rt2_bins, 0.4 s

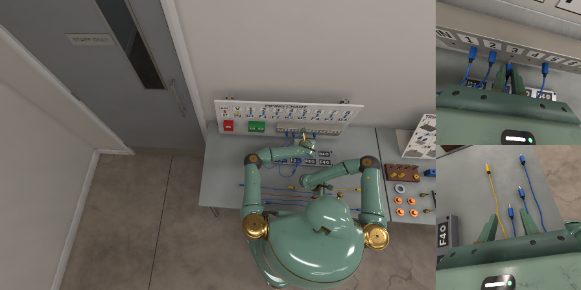R 323 -180 62, -4 -69 -72, -100 6 0, 48. L 606 -23 158, 67 -1 -74, -2 -100 0, 13. Base. Camera -48 295 1520, 39 11 -91, 9 -99 -8

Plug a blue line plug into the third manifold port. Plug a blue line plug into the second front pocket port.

0 128 128 123 127 129 129 144 128 128 128 128 128 128 255 128 128 128
